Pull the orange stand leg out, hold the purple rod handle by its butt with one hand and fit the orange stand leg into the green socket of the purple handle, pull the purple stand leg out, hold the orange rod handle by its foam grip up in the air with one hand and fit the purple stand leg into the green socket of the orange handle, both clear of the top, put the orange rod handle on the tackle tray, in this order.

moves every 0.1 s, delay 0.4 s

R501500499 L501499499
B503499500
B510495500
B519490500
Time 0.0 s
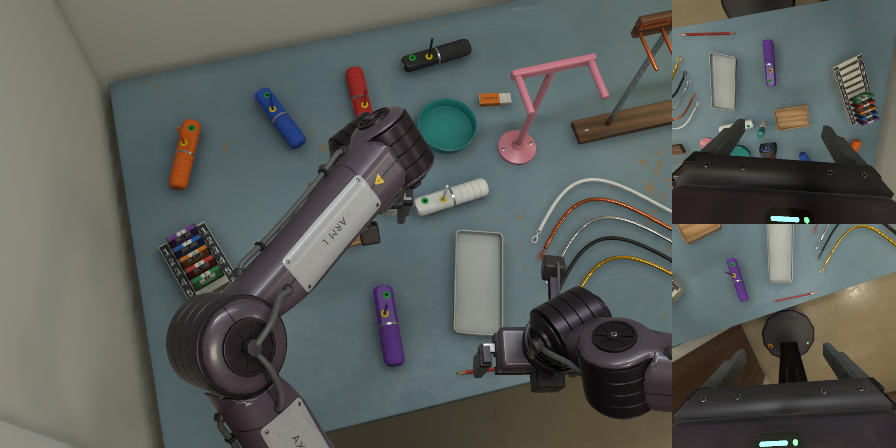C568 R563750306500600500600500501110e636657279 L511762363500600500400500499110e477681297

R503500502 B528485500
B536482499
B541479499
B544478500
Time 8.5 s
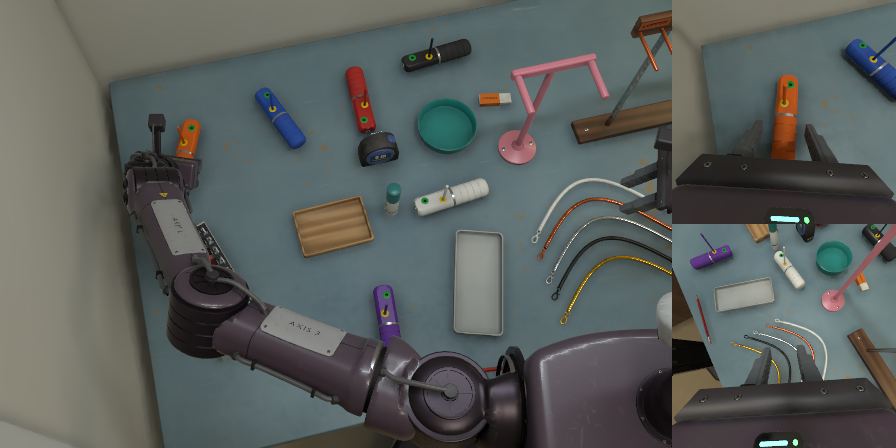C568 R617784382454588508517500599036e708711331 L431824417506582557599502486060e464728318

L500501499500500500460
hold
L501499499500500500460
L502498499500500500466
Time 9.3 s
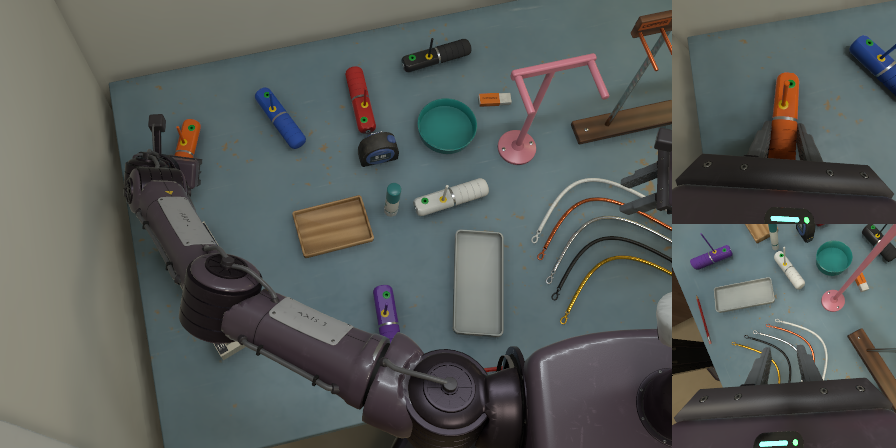C568 R617783382454588508517500599036e708711331 L431828419509582557599499486034e467733324

hold
L501495499
L501490499
L501482498
L501475498
L501466498
L501458499
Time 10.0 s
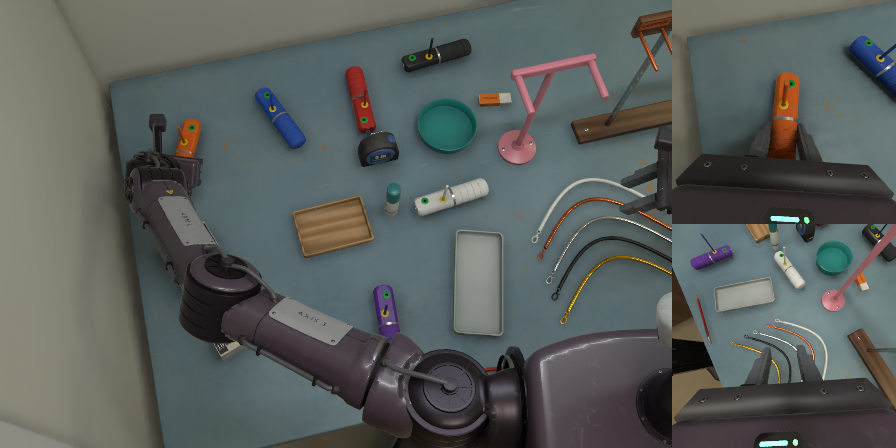C568 R617784382454588508517500599036e708711331 L432827419509582557599499486033e467732323

L504454499
L508455499500501500500
L516461499500503500500
L526468499500505500500
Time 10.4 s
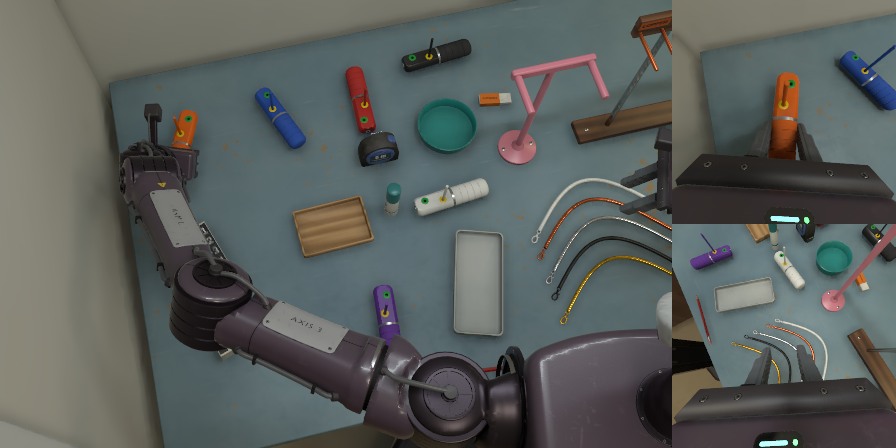C568 R617784382454588508517500599036e708711331 L431817419508582557599499486033e465726319

L537477499500506500500
L546485498500507500500
L551489498500508500500
L552490499500509500500
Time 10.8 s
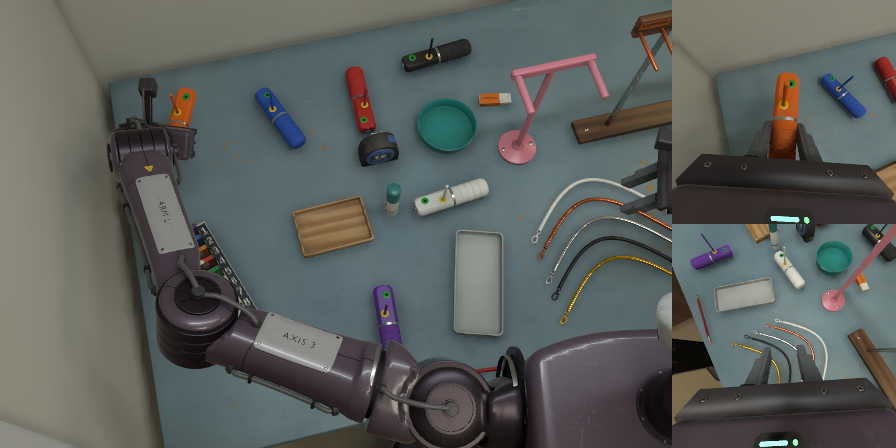C568 R617783382454588508517500599036e708711331 L435798419509582557599500484033e463720313

L553490499500509499500
L553491498500509499500
L552491498500509500500
L552491498500509500500
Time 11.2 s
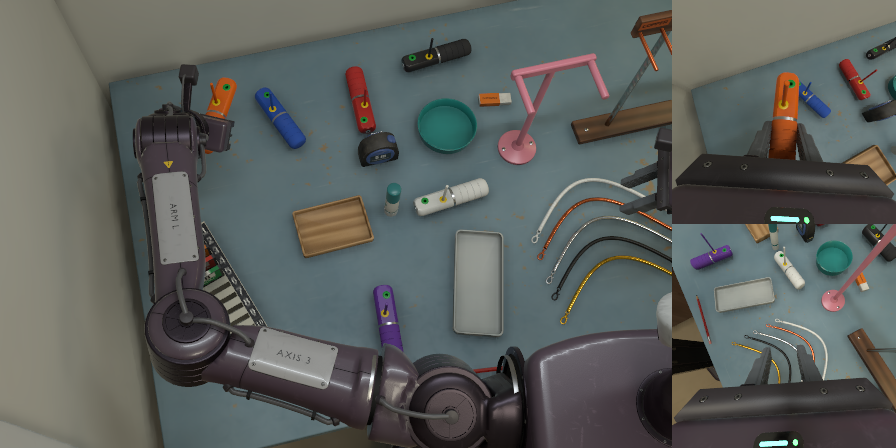C568 R617783382454588508517500599036e708711331 L454791419515582556597500474033e461719307

L553491498500509500500
L553491498500509500500
L553491498500509499500e506491516
L552491498500508499500e506489516
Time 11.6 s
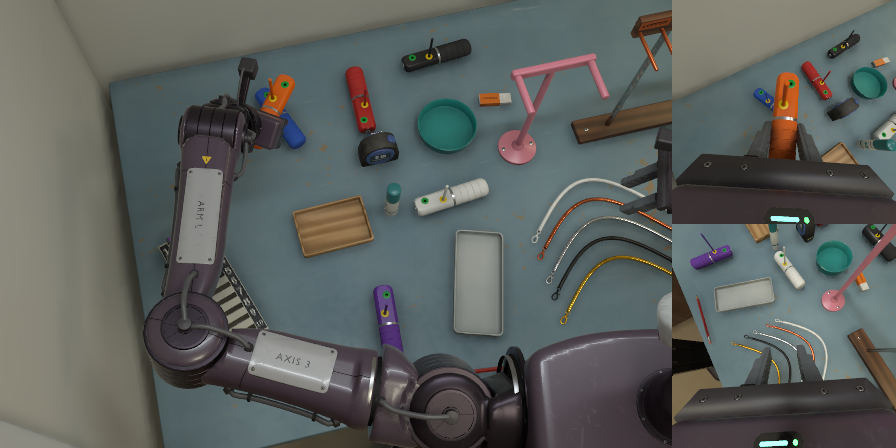C568 R617784382454588508517500599036e708711331 L477787419523582553592500461033e461719307

L552490498500508500500
L551491498500509500500
L545493498500508500500
L537494498500506500500
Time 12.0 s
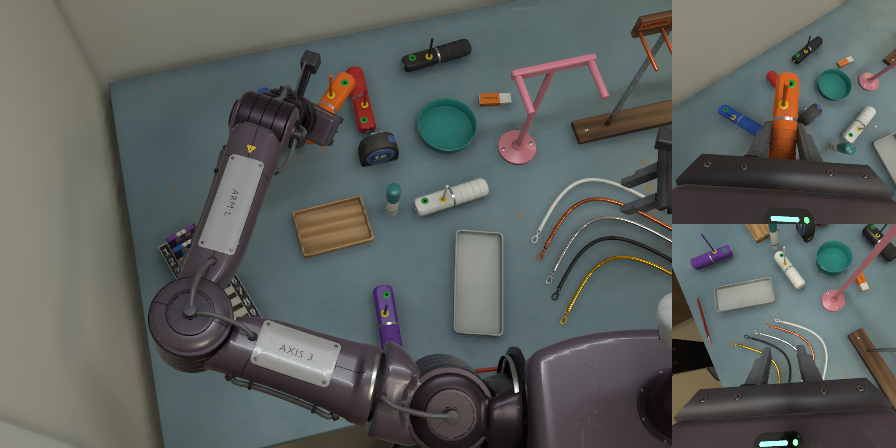C568 R617784382454588508517500599036e708711331 L500784419530582549586499449033e462717311

L526495498500504500500
L517496498500503499500
L508497498
L502498499501501500500
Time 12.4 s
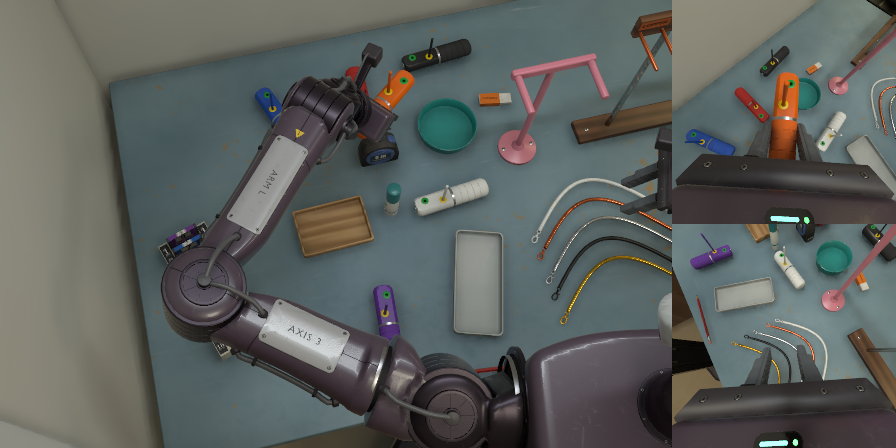C568 R617784382454588508517500599036e708711331 L522780419536582545579499438033e466713319

L500499499
hold
hold
hold
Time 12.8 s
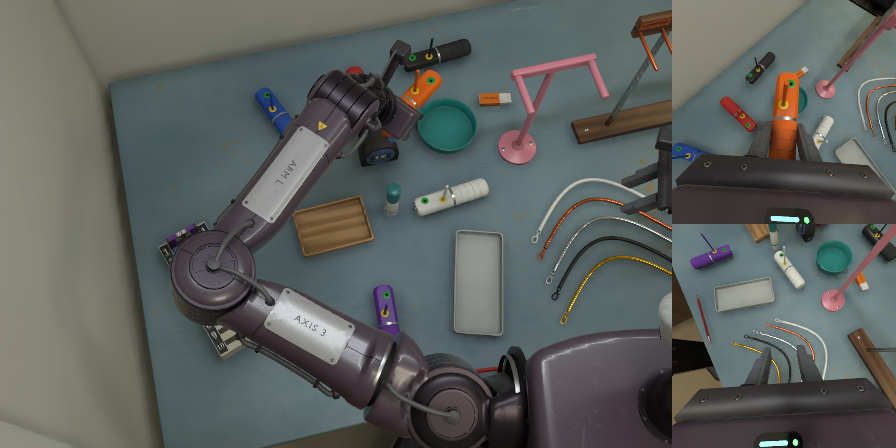C568 R617784382454588508517500599036e708711331 L530779418538582543576499435033e468712323

L500499499
L499499499
hold
L500499499
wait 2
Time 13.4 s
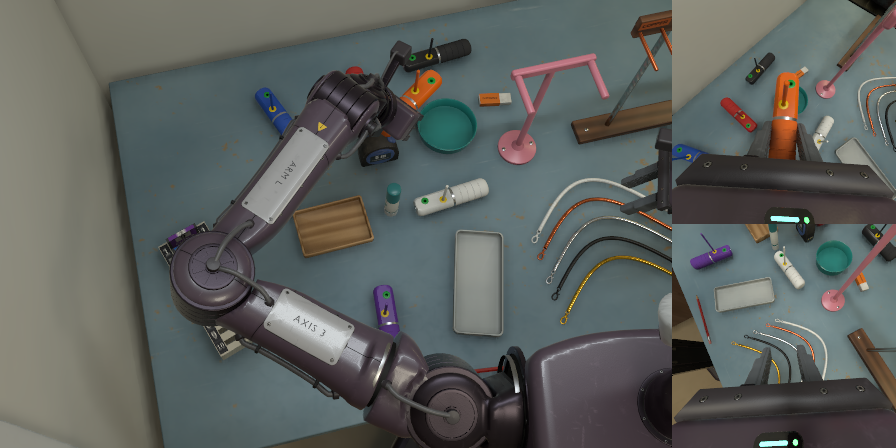C568 R617784382454588508517500599036e708711331 L530779418538582543575499434033e467712323

B500500502
B498499509
B496497519
B494495530
B492494539
B490493547
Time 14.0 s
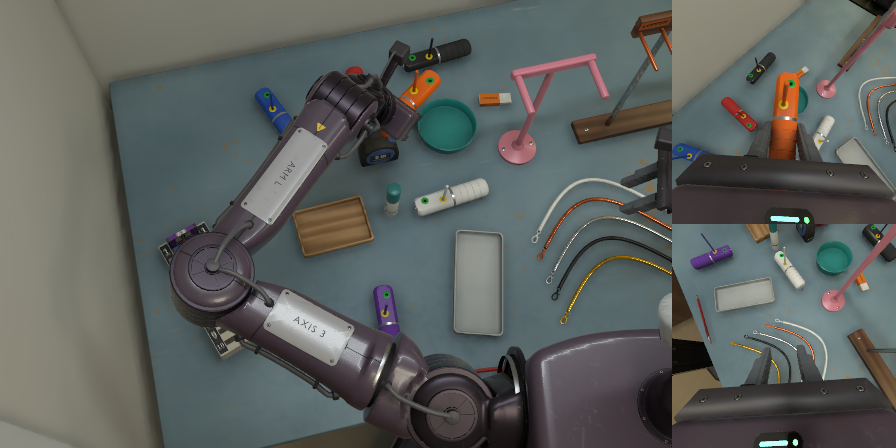C568 R616784382454588508516500599036e708711332 L530779418538582543576499435033e467712322

B488492555
B487491562
B486490567
B486489571
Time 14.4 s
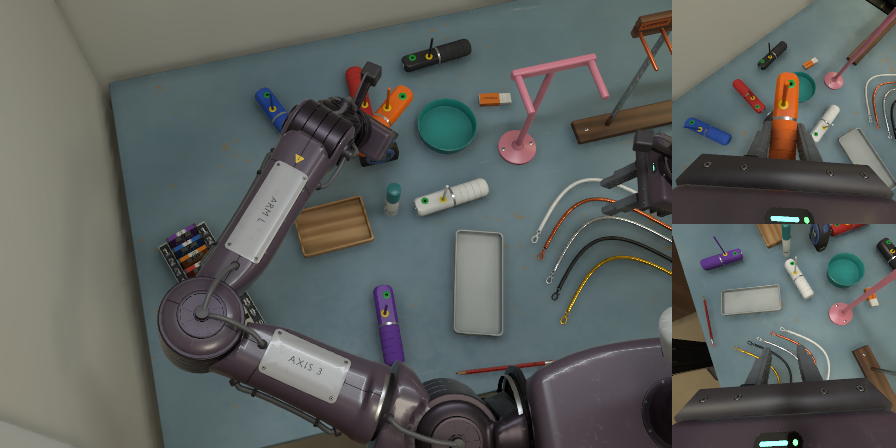C568 R607784381453588503506500600036e705711339 L517779408533582547582499443033e465712309

B485488575
B485488578
B484488578
B484488577
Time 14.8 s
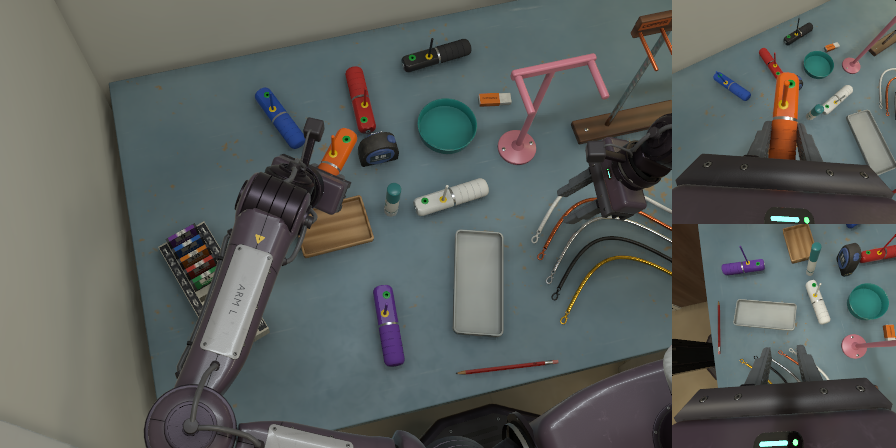C568 R590783376454588494486500599036e695711354 L496779385524582553592499460033e465712279

B485488575
B486489571
B487490567
B488491560
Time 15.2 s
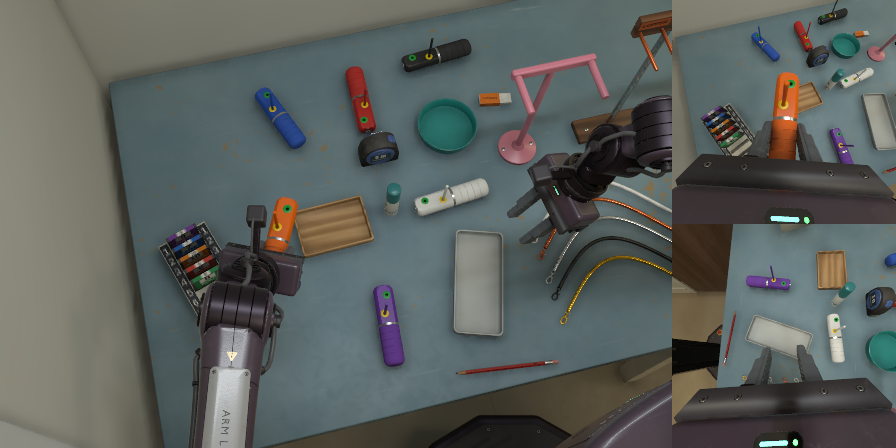C568 R571784367457588483463500593036e678711370 L478779353510582557599499483033e473712243

B489492553
B490493546
B492495538
B494496528
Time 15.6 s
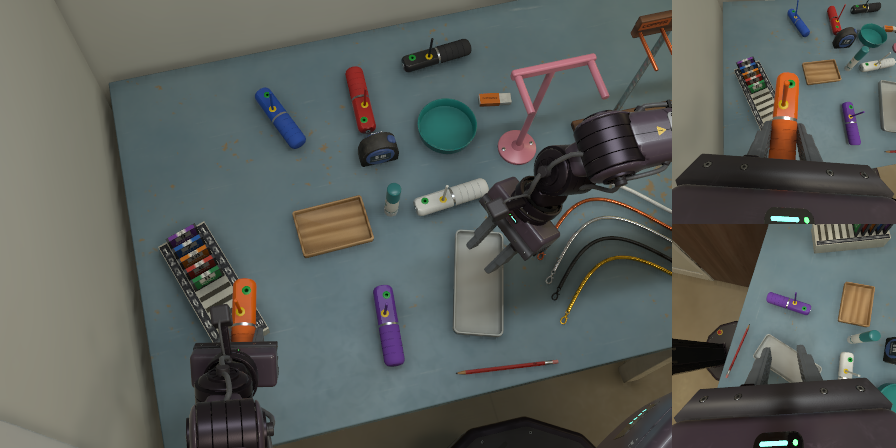C568 R556783354461588474444500583036e659711381 L469779321498582558600499505033e488712211

B497497518
hold
R501500501
hold
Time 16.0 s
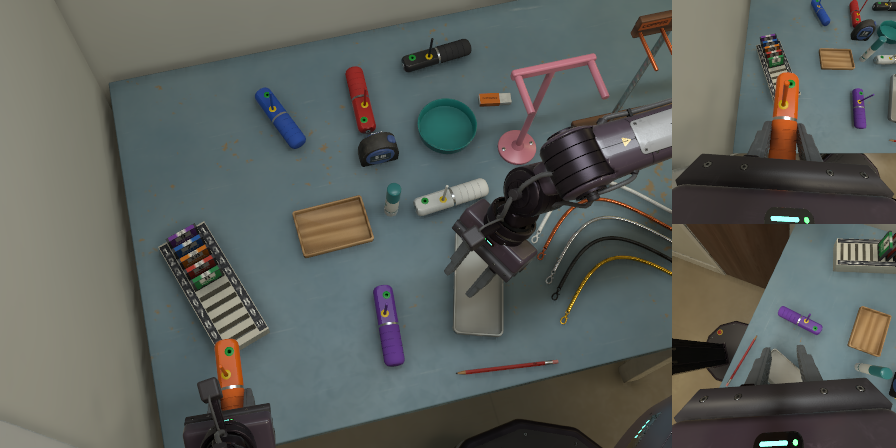C568 R549783345465588469433500574036e646711385 L466779300490582557598499518033e501712193

hold
hold
R498498499 L505501503500504500500
R493498499 L509504508500509500500
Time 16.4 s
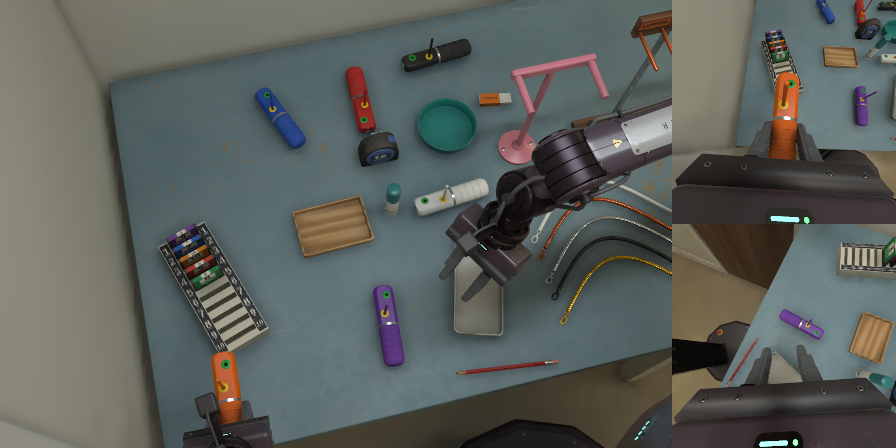C568 R547784344466588468432500573036e643711386 L466779297489582556598499520033e504712189

R486498499 L514507515500515500500
R480497498500501500500 L520510521500522500500
R473495497 L526514527500529500500
R468494496500501500500 L530516531500534500500
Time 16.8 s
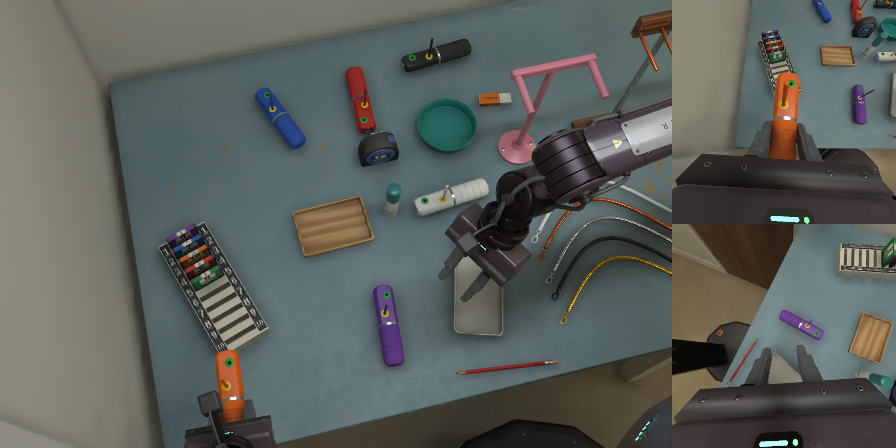C568 R547783344466588468432500573036e643710386 L467779298491582557599500516033e504712190

R464493496 L532517532500535500500
R462492497500501501500 L532517531501534500500
R463492496500502501500e464493490 L528520526501530500500
R465492495 L522524520500525500500
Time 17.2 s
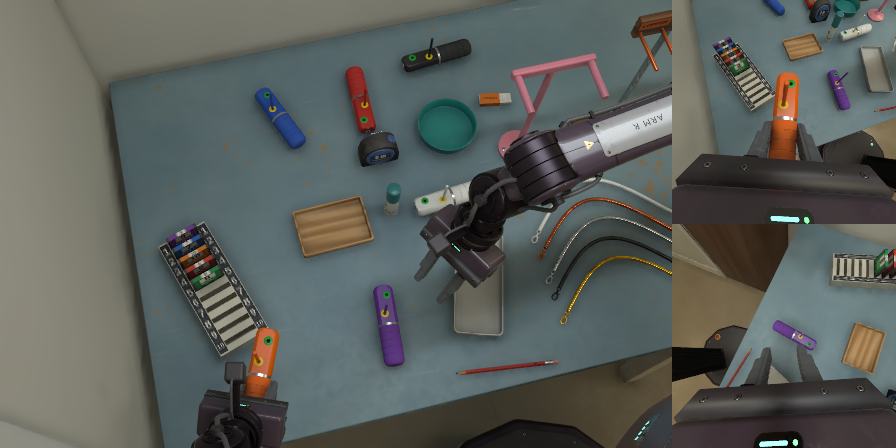C568 R538782343466588468432500574036e634709386 L475784307509582557599499485033e500711200

R470492496 L515528513500517500500
R475493497500501500500 L510531508500510500500
R482495497 L505529503
R489496498 L502524500500501501500
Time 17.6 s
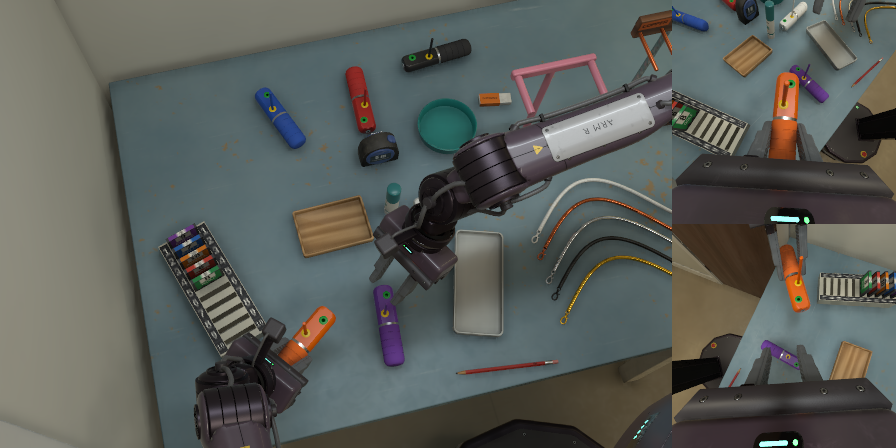C568 R519779341465588469434500575036e618706383 L489794322539582543575499434033e497711223

R495498499 L501517498
L502510499
R502500500 L501505500
R502501500
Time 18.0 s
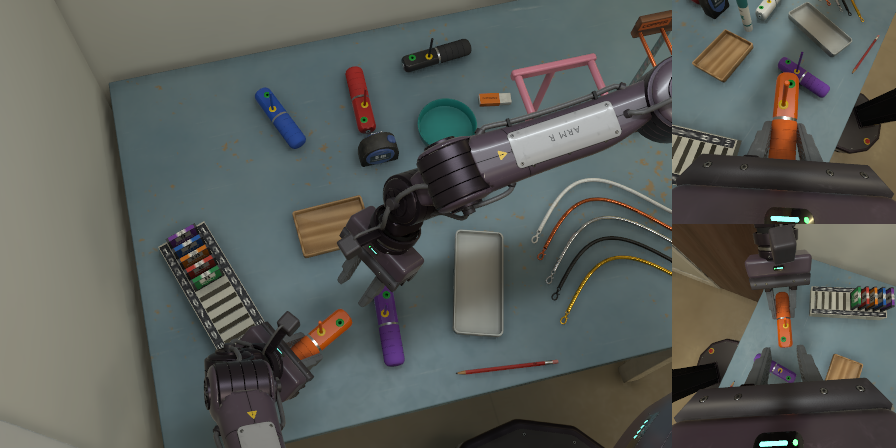C568 R508777340465588469434501576036e607705378 L492808325544582537565499424033e497716236

L501500499
hold
hold
hold
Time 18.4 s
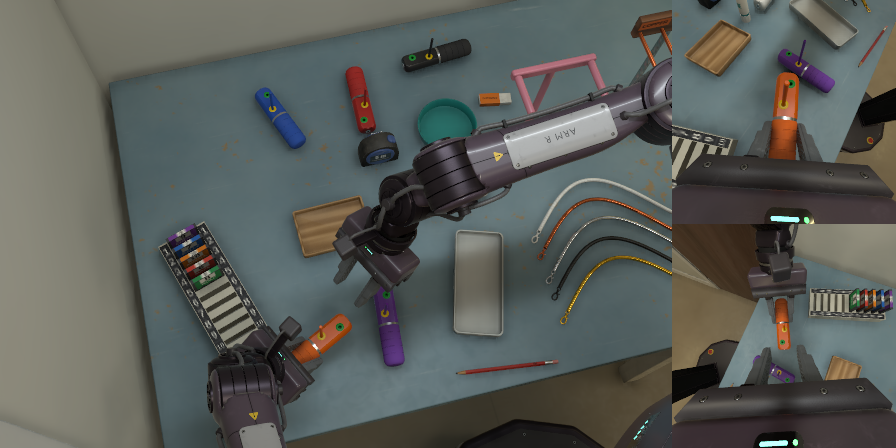C568 R507776340465588469434500576036e606705377 L492812325544582537565499424033e497719237

hold
hold
R501499499
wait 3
R499506498 L501504500
R497515496 L501510500
R493527493 L501517500501500500500
R490537491501501501500e482517494 L500522500
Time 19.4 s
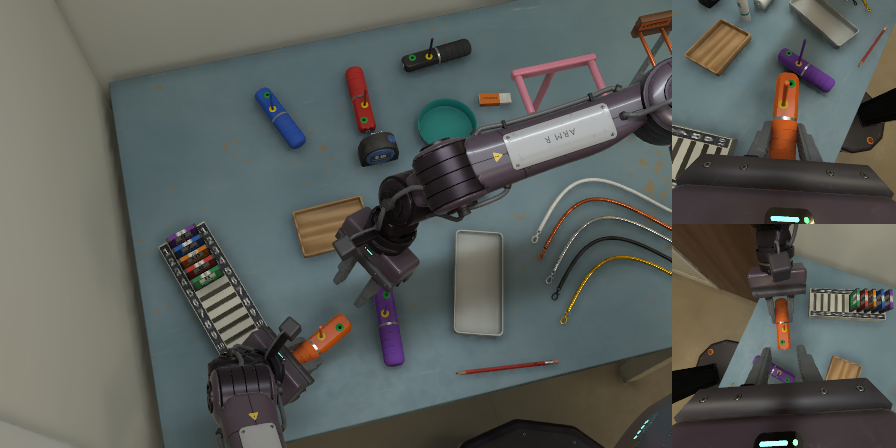C568 R507777340465588469435500576036e606705378 L492812325544582537565499424033e497719237

R489542489e480519492 L501523499
R489543488 L501520500
R489542489 L501515499
R490538490 L501510499
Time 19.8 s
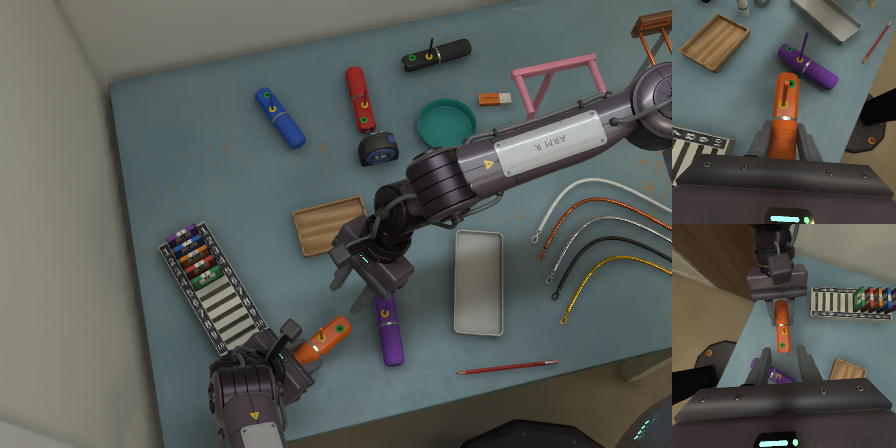C568 R505784338465588469434500576036e603708377 L492817326544582537565499424033e497722238

R492531492 L501505500
R493525493 L502502499
R495516495 L502501499
R498509497
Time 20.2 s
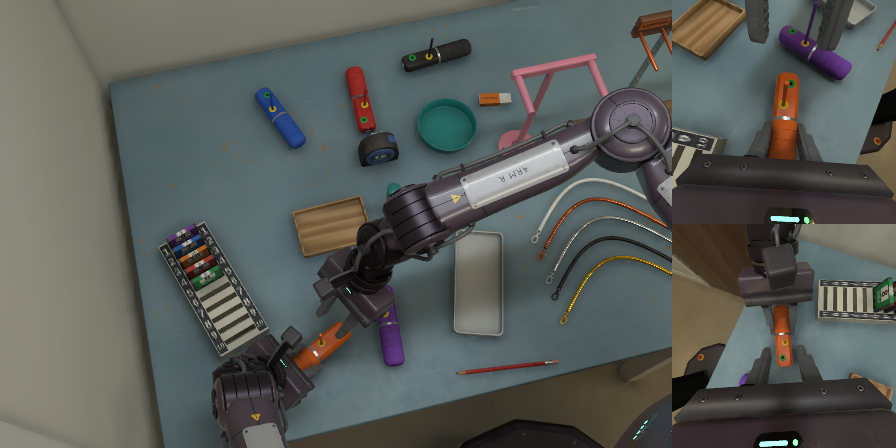C568 R500803333464588470435500576036e595718373 L492826326544581538565499424033e498728241

R500503499
hold
hold
hold
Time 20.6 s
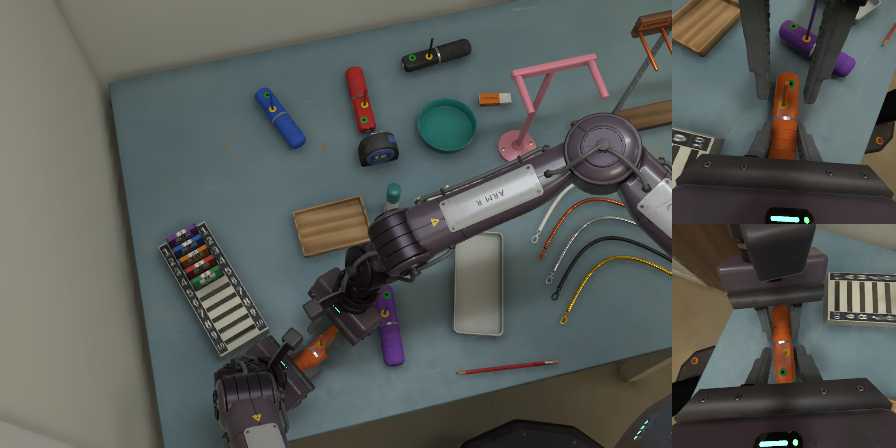C568 R496815330464588470435499576036e589725370 L492828326544582538565500424033e498728241

hold
R500501499500500500482
R499503499
R497506498500499500500 L502502499
R496507497
R497506497 L502503499
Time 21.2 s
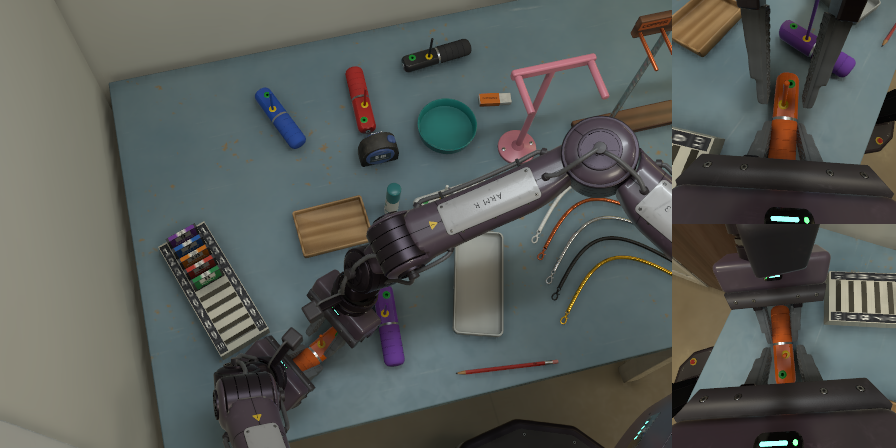C568 R496816330464588470435499576036e589726369 L492828326544582538565500424033e498729241

R498504498499500500500
hold
R501500500
Re496498498
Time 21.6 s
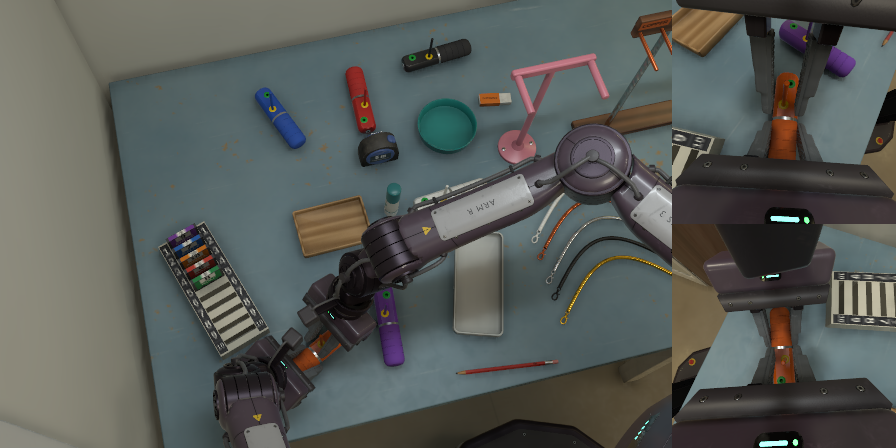C568 R494819329464588470434499576019e587727367 L492828326544582538565500424033e498729241

R501500500500500500482
hold
R501499500
hold
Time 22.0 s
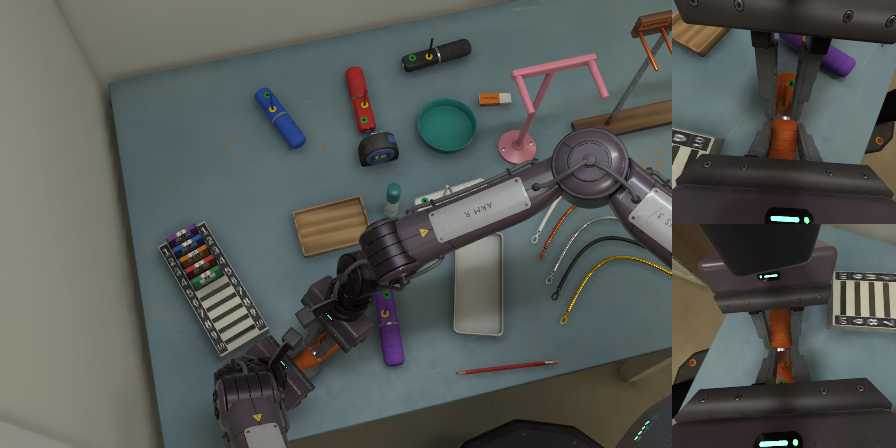C568 R493819329464588469435500576018e586728367 L492828326544582538565500424033e498729241

hold
hold
hold
hold
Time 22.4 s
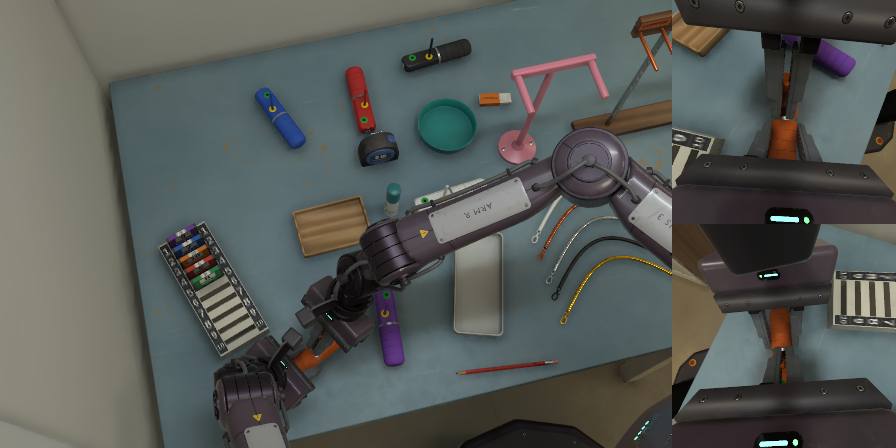C568 R493820328464588469434500576005e586728367 L492828326544582538565500424033e498729241

hold
hold
hold
R500499501
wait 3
R501497500
R501496500
R501494500
R501492500
R501492500
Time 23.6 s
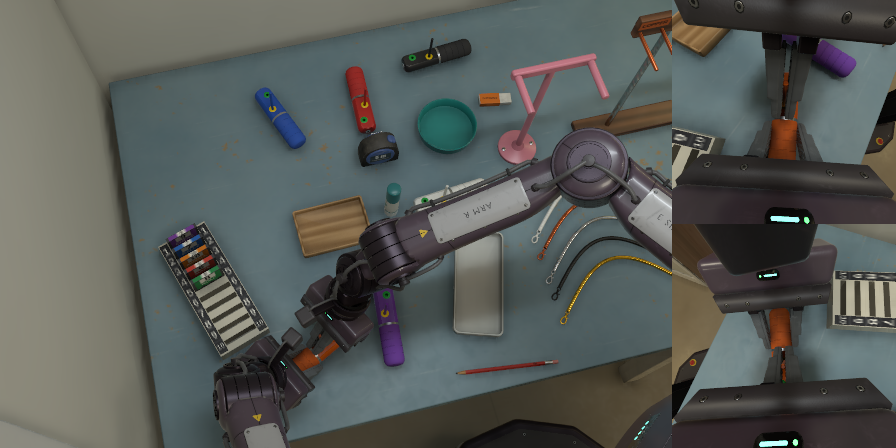C568 R493820329465588469434500576004e586728366 L492828326544582538566500425033e498729241

R501492500
R501494500
R502496500
R501496500
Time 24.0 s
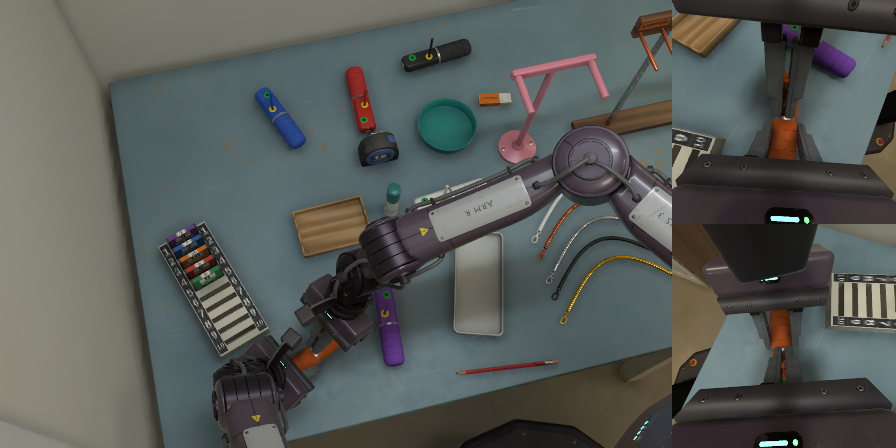C568 R493818329464588469435500576004e586727367 L492827326544581538566500425033e498729241

R501496500
hold
hold
hold
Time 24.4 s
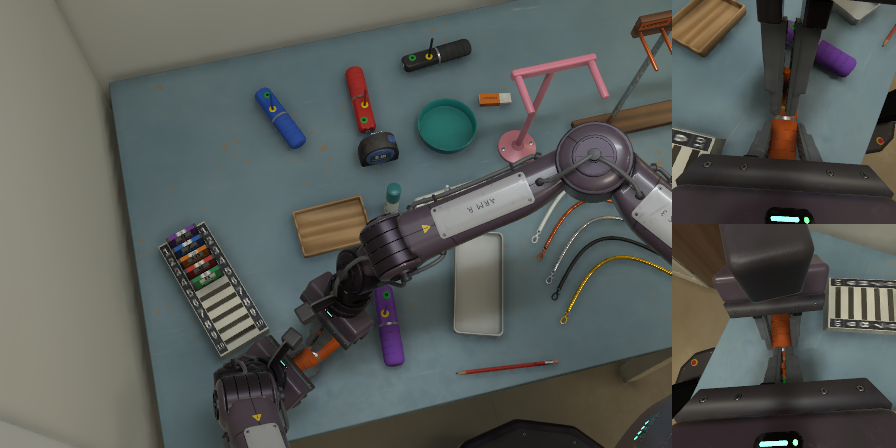C568 R493815329464588469434500576004e587725367 L492828326543582538565500424033e498729241

L502501498
L502500498499500499516
hold
L502499499
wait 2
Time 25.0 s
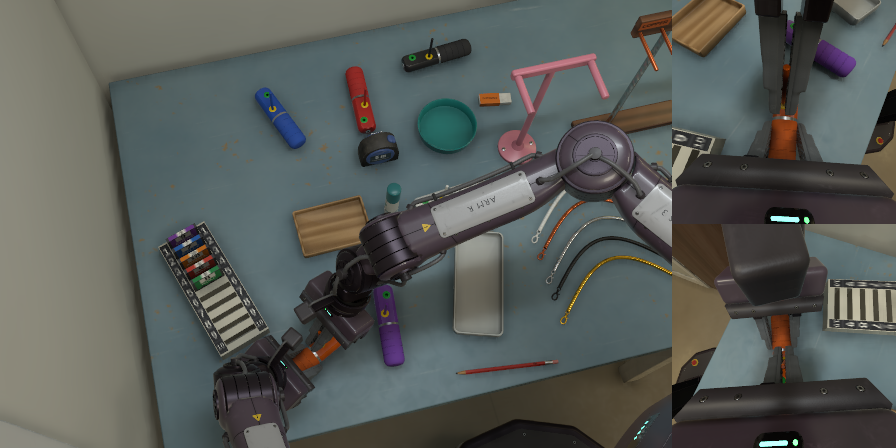C568 R493814329464588469434500576004e587725367 L492827326544582538565500424033e498729241

hold
L502498500501500500514
R502496500 L500495498
R502492500 L498489496
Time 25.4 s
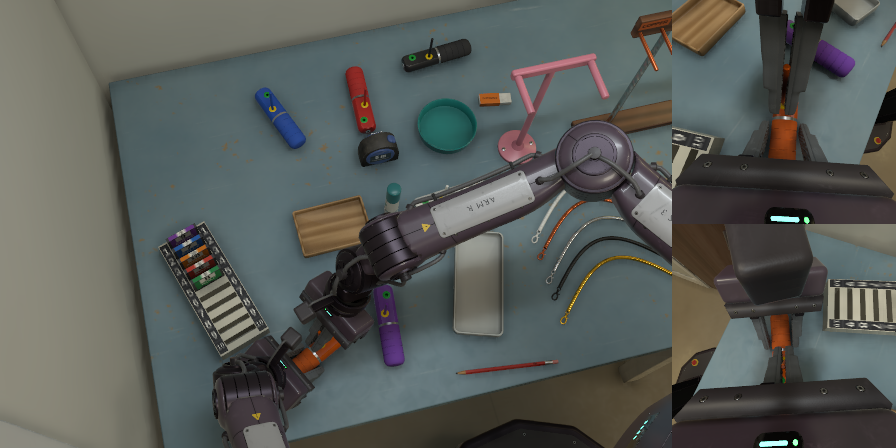C568 R493814329464588469434500576004e587725367 L492828326544582537565499424049e498729241

R503485501 L495480495
R505479502 L494472493
R508472505500499500500 L494465492
R511466508e510480507 L496459494500499500500
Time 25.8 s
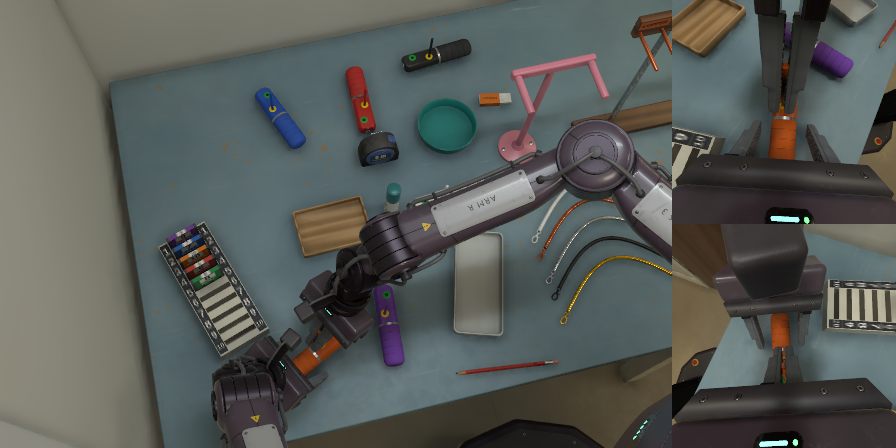C568 R493814329464588469434500576004e587725368 L492827325544581538565499424063e498728241

R515463510500496500500e512478507 L503460496499495500500
R518464514500494499500e515480508 L513466498499490500500
R521467517500491500500e517482508 L525475501500483500500
R524470518500489500500e518482508 L533484502500477500500e500500467
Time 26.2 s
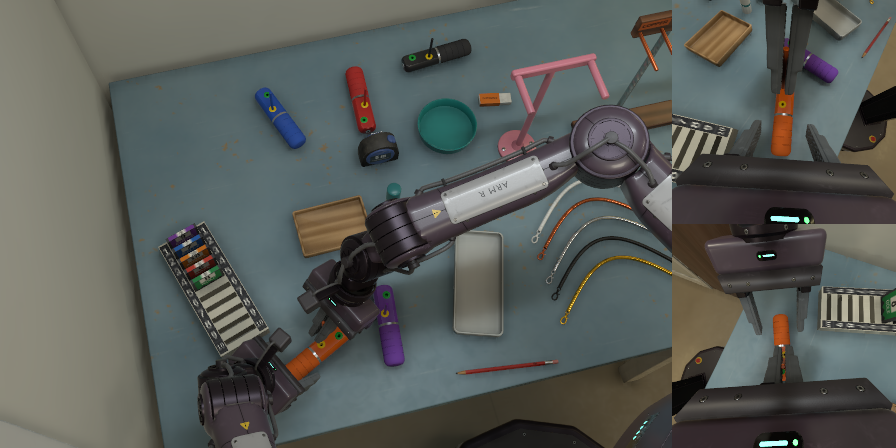C568 R495803331464588469434500575004e590720370 L488813322544581538566500425063e497721236

R527479519500488499500e518485507 L541492503500472500500
R528489521499487500500 L547497503500468500500
R528501523499486500500 L548500503500466500500
R527512522500486500500 L545501503500467501500
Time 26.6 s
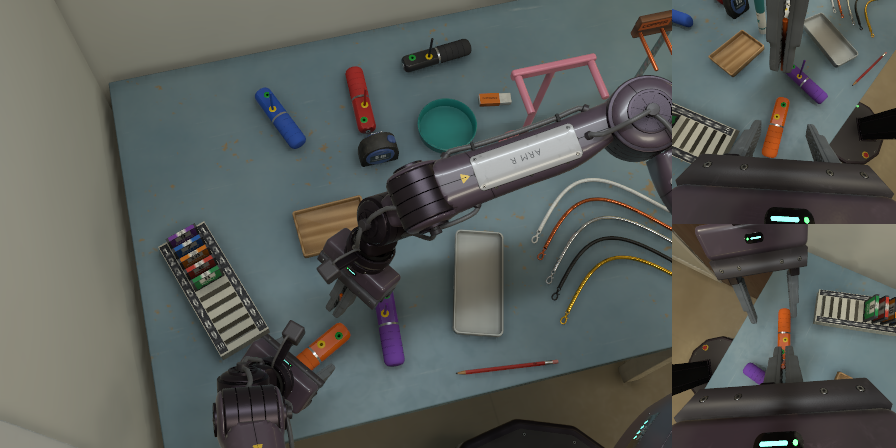C568 R503788337468588466426499567004e598710374 L495800322535582546580500440063e496715224

R524520520500488500500 L538508501500472500500
R521525517500490499500 L529515500501479500500
R516524512500492500500 L519520500501486500500
R511520507500494500500 L510521499500492500500e500509517
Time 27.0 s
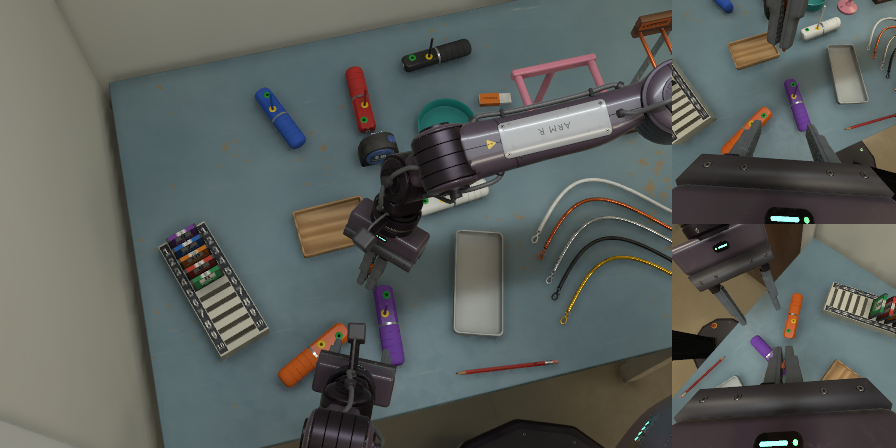C568 R515785347476588459414500551004e607706378 L515799323509582557599500485063e496717214

R507514504 L505519498
R503509501 L502514499
R502505499 L500508498
L501503499
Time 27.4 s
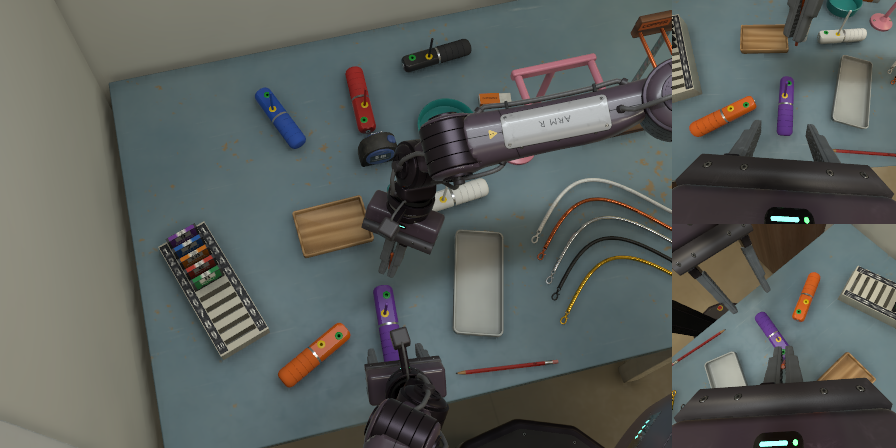C568 R523795354482588456407500538004e610708380 L526806324492582557599500513063e496722222

hold
hold
L500499499
hold
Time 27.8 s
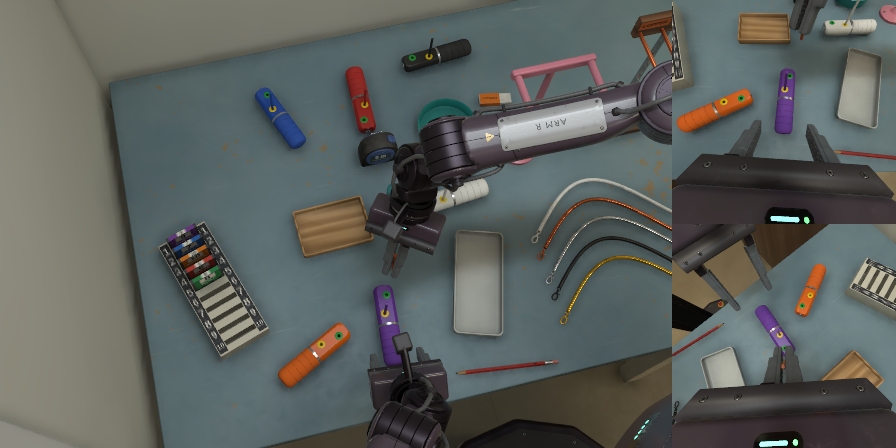C568 R524799355483588456407500537004e609710380 L527812324492582557599500515063e496725224

hold
hold
R501500499
R501500498
hold
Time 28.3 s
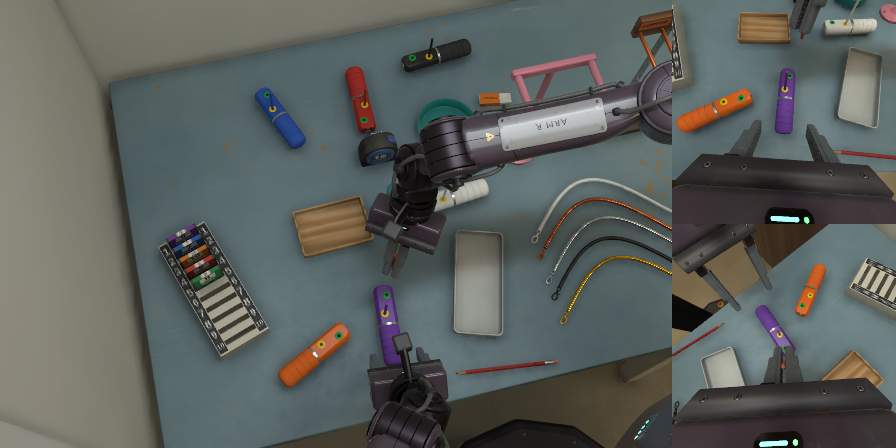C568 R524799355483588456407500537004e609710380 L527812324492582557599500515063e496725224

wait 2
R500504497 L501504501500499500496
R499510494 L501511503
R498518491e490508497 L500520507
R498524489501499501500 L500525509
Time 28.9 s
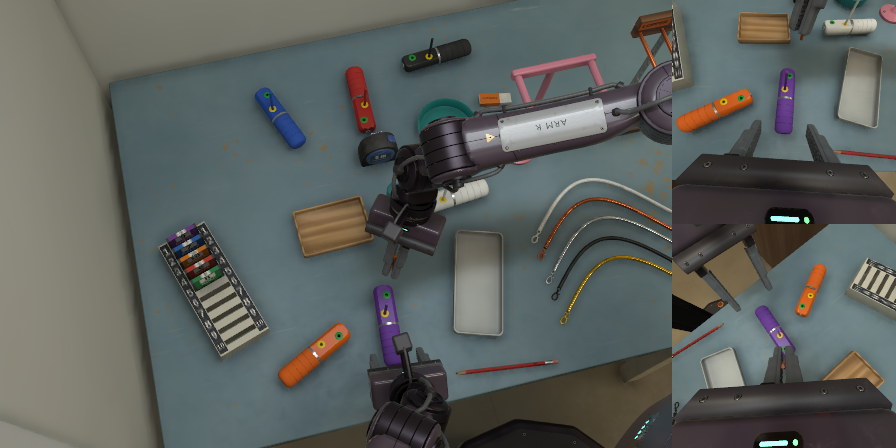C568 R524799355483588456407500537004e609710380 L527812324492582557599500515063e496725224

R498524490 L500524509
R499520492 L500520508
R500513495 L501512505
R501507497 L501506502500500500460
